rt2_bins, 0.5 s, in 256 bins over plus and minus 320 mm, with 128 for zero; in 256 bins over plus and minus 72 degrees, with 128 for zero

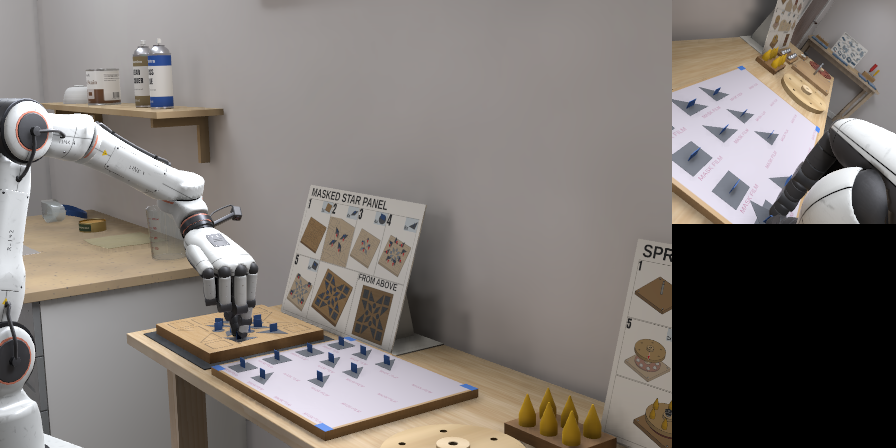R 507 -118 81, -3 -11 -99, -25 -96 11, 0, tips 22 57 176, 23 74 178, 9 64 89, -14 61 80, -31 59 73. Base. Camera -714 -1311 563, 78 61 -17, 61 -79 -3

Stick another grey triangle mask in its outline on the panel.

0 138 151 128 128 128 187 255 128 128 128 128 128 128 128 128 128 128 128 128 128 128 128 128 128 128
